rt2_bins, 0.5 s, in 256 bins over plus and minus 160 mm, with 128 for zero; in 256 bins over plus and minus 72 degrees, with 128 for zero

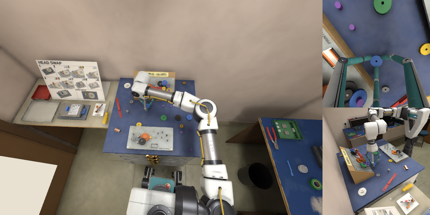R 593 175 11, 0 0 -100, -57 82 0, 34, tips 0 -23 199, 20 12 199, -20 12 199. Base. Camera 115 6 905, 47 6 -88, 13 -99 0

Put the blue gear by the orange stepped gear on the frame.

0 113 128 157 128 128 111 228 128 128 128 128 128 128 128 127 128 128 128 128
